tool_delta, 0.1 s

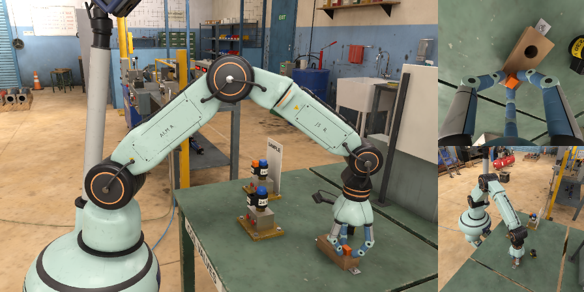R 329 514 684, 0 100 0, 92 0 39, 25, tips 0 -20 146, 18 10 146, -18 10 146. Base. Camera 1410, 0 33 94, 100 -1 0

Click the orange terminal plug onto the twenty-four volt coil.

R500500500500500500475t500523488i471484481m529484481 B500500500
